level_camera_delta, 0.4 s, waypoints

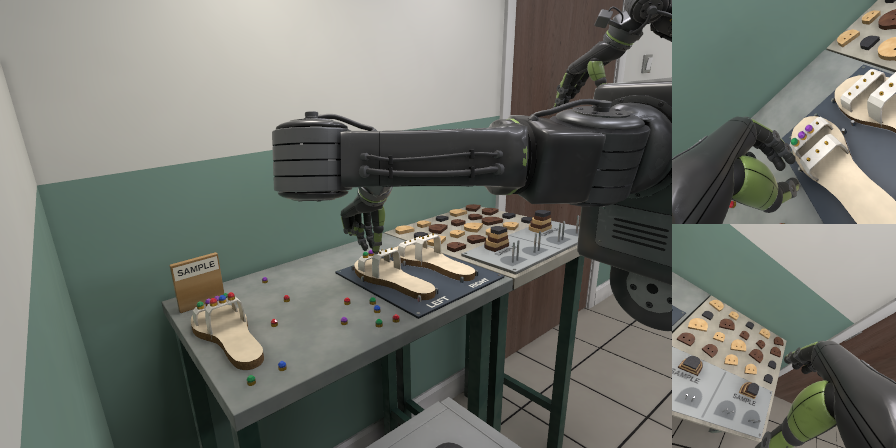R 569 74 1016, 0 100 0, -44 0 90, 96, tips 15 -12 123, 21 106 124, 4 106 125, -13 107 122, -28 104 102. L 55 328 857, 5 100 1, 41 -1 -91, 16, tips 15 -31 124, 24 -62 126, 6 -62 126, -10 -41 66, -22 -39 60. Camera 424, -2 30 95, 100 7 0

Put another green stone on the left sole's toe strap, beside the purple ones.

R500500500 L493546432498489501501t500500501i500500500m500500500r500500500l500500500
